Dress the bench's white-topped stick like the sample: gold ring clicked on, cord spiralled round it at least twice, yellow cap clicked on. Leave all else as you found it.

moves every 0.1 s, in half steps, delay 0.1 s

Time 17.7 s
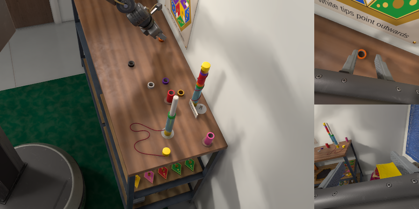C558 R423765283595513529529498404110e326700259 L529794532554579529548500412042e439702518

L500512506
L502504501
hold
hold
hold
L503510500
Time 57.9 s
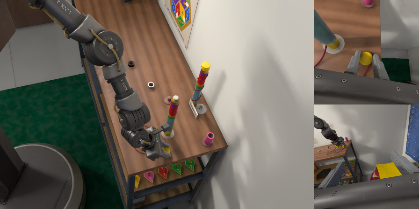C558 R423766283595513529529498404110e326700259 L533803387560579509516500401029e473704424

L494458498500502500500
L493438496500504500500
L498412496500508500500
L502396494500510500500
L509384492500514500500
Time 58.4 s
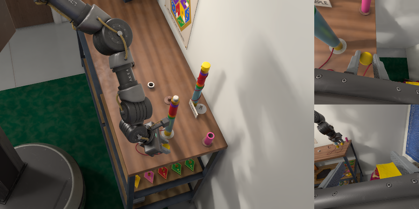C558 R423766283595513529529498404110e326700259 L531791386560579508513500401029e481697433

L512380492500516500500e544426541
L515378492500518500500
L515376492500518500500
L515378492502518501500
L515378492502518501500
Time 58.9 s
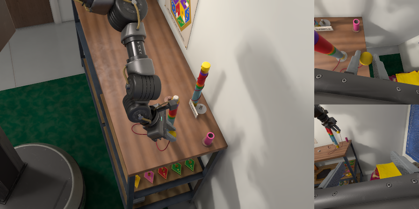C558 R423766283595513529529498404110e326700259 L534761384561579499499499400029e491680443

L517380493500518500500
L521388497500518500500
L539406504501516498500
L558430519501514498500
L578456538500510497500
